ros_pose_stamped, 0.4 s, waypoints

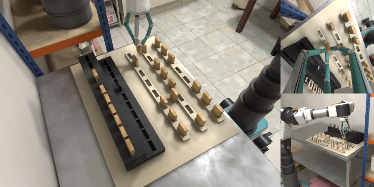R 501 -344 959, 7 0 -100, -49 87 -3, 5, tips 0 -4 198, 15 10 199, -5 3 197. Base. Camera 749 209 1457, -23 -53 -81, -89 46 -5
pose: {position: {x: 0.5014, y: -0.3441, z: 0.9589}, orientation: {x: -0.251, y: 0.967, z: -0.008, w: 0.034}}
gripper: {position: 0.0055}
thumb: {thumb_x: 0.0000, thumb_y: -0.0041, thumb_z: 0.1981}
index: {index_x: 0.0148, index_y: 0.0095, index_z: 0.1994}
middle: {middle_x: -0.0051, middle_y: 0.0026, middle_z: 0.1971}
base: {forward: 0.0000, left: 0.0000, turn_left: 0.000}

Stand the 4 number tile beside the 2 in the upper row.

pose: {position: {x: 0.6632, y: -0.3286, z: 1.0442}, orientation: {x: -0.261, y: 0.965, z: -0.004, w: 0.036}}
gripper: {position: 0.0000}
thumb: {thumb_x: 0.0000, thumb_y: 0.0062, thumb_z: 0.1941}
index: {index_x: -0.0025, index_y: -0.0026, index_z: 0.1924}
middle: {middle_x: 0.0056, middle_y: -0.0032, middle_z: 0.1929}
